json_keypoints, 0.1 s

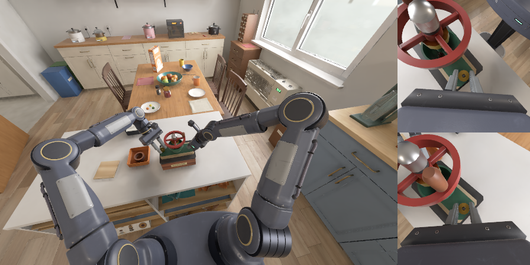R 508 -70 121, 38 41 -83, 73 -69 0, 24. L 512 87 124, -39 -39 -84, -72 70 1, 26. Base. Camera 50 -17 720, 66 -15 -73, -22 -98 0
{"right": {"points": [462.1, -118.2, 220.4, 492.0, -54.4, 120.9, 524.0, -84.7, 120.8]}, "left": {"points": [558.1, 134.1, 223.8, 495.2, 103.2, 123.7, 528.1, 71.2, 123.4]}, "base": [0.0, 0.0, 0.000]}

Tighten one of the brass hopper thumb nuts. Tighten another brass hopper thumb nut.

{"right": {"points": [453.1, -107.5, 220.3, 498.1, -56.1, 120.2, 517.5, -84.4, 120.3]}, "left": {"points": [567.2, 123.7, 223.5, 501.3, 102.1, 123.8, 521.9, 71.3, 123.7]}, "base": [0.2, 0.0, 0.000]}
